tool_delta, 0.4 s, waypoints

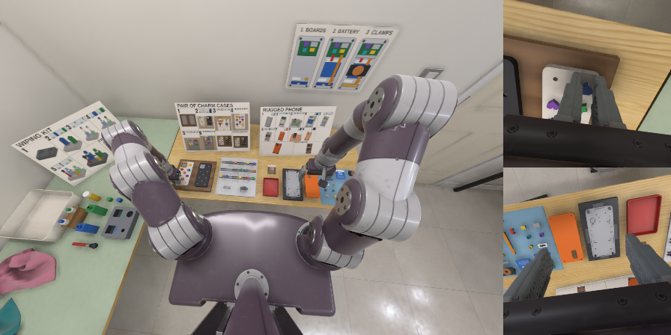R 265 660 313, 0 100 0, -100 0 6, 94. L -421 861 385, 0 100 0, -100 0 7, 17. Base. Camera 1710, 0 88 48, 100 0 0

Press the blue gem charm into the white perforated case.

L500499512500500500483 B500500500
